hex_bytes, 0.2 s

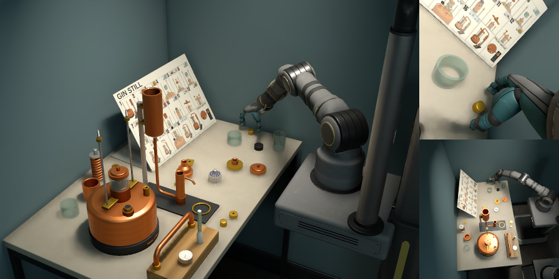R 157 1067 1818, 0 100 0, -72 0 69, 66, tips 13 0 105, 18 78 105, 3 79 105. Base. Camera 1841, 0 53 85, 100 0 0

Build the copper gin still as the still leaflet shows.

7FC80084480080080046C8028198017FF7D48008017DA800800800800
